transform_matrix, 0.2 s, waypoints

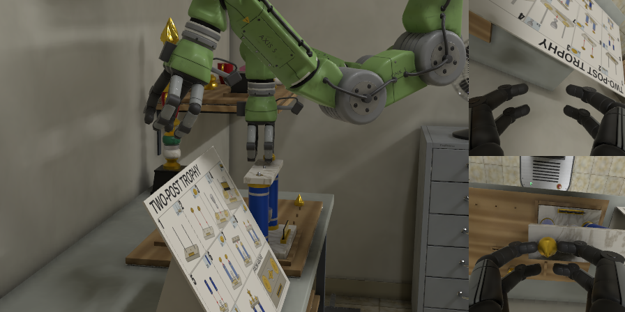R 416 44 948, 0 0 -100, -12 99 0, 25, tips 18 -19 129, 18 22 129, -18 16 128, -18 -16 128. L 507 471 1084, 35 19 -92, -50 87 -1, 54, tips 18 35 134, 18 -35 134, -18 -34 134, -18 35 134. Base. Camera 157 1587 1270, 20 -96 -19, -98 -20 0
right matrix: -0.993 -0.115 -0.004 0.416 -0.115 0.993 -0.005 0.044 0.004 -0.004 -1.000 0.948; gripper: 0.025; thumb: 0.018 -0.019 0.129; index: 0.018 0.022 0.129; middle: -0.018 0.016 0.128; ring: -0.018 -0.016 0.128
left matrix: -0.794 -0.495 0.352 0.507 -0.455 0.869 0.195 0.471 -0.402 -0.005 -0.915 1.084; gripper: 0.054; thumb: 0.018 0.035 0.134; index: 0.018 -0.035 0.134; middle: -0.018 -0.034 0.134; ring: -0.018 0.035 0.134
base: 0.000 0.000 0.000

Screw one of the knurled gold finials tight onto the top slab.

right matrix: -0.491 -0.871 -0.001 0.406 -0.871 0.491 -0.001 0.057 0.002 0.001 -1.000 0.947; gripper: 0.030; thumb: 0.018 -0.023 0.131; index: 0.018 0.023 0.130; middle: -0.018 0.023 0.131; ring: -0.018 -0.023 0.131
left matrix: -0.794 -0.495 0.352 0.507 -0.455 0.869 0.195 0.470 -0.402 -0.006 -0.915 1.084; middle: -0.018 -0.034 0.133; ring: -0.018 0.034 0.134
base: 0.000 0.001 0.000
